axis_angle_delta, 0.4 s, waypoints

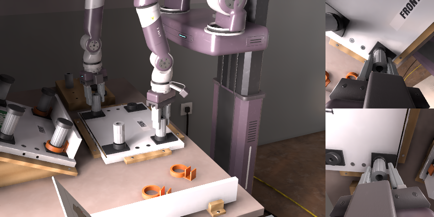R 421 -131 83, -1 1 -100, 97 26 -1, 44. L 271 159 83, 0 0 -100, -90 -44 0, 35. Base. Camera 772 1274 671, -38 -83 -40, -91 41 1

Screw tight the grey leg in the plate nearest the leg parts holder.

right position: -0.1 0.1 0.0; rotation: 0.01 -0.01 1.00 47.0; gripper: 4.5
left position: 0.0 0.0 2.5; rotation: 0.21 -0.09 -0.97 0.7; gripper: 5.6
base: 0.0 0.0 0.0
